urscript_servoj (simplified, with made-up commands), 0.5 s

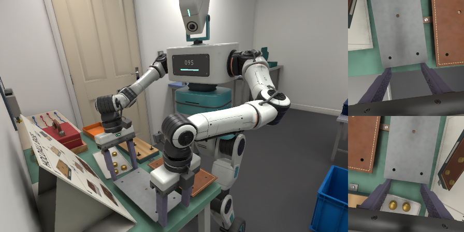R joints 62 7 -55 65 -124 96 -38, 554 -24 855, 2 15 -99, 99 -11 0, 76. L joints 68 32 -63 62 -105 91 -71, 582 239 855, -2 -15 -99, -99 11 0, 77. Torso joints 367. Base. Camera 874 517 1281, -71 -62 -34, -63 77 -7
right: servoj([1.0884, 0.1140, -0.9672, 1.1304, -2.1580, 1.6730, -0.6584])
right: rq_move(103)
left: servoj([1.1940, 0.5500, -1.1074, 1.0738, -1.8288, 1.5896, -1.2412])
left: rq_move(103)
set_torso([0.367])
set_base([0.000, 0.000, 0.0000])

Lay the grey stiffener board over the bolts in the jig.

right: servoj([1.0915, 0.1720, -0.9451, 1.2477, -2.1241, 1.7331, -0.6177])
left: servoj([1.2132, 0.5623, -1.0977, 1.1672, -1.8079, 1.6351, -1.1676])
